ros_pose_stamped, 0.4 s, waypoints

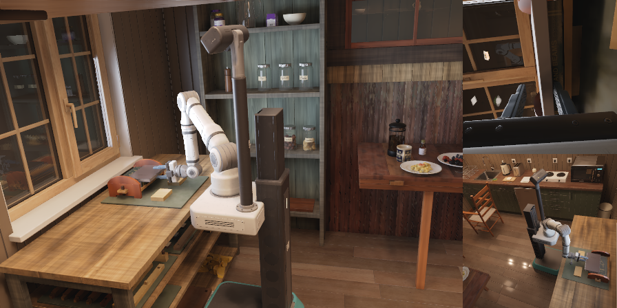R 557 -224 110, 100 6 -8, -8 1 -100, 43. Base. Camera -544 1522 839, 34 -89 -31, -94 -33 -7
pose: {position: {x: 0.5575, y: -0.2241, z: 0.1102}, orientation: {x: -0.531, y: 0.508, z: -0.461, w: 0.497}}
gripper: {position: 0.0428}
base: {forward: 0.0000, left: 0.0000, turn_left: 0.000}

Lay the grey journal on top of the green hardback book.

pose: {position: {x: 0.5316, y: -0.2302, z: 0.1196}, orientation: {x: -0.532, y: 0.506, z: -0.464, w: 0.495}}
base: {forward: -0.0004, left: 0.0000, turn_left: 0.000}
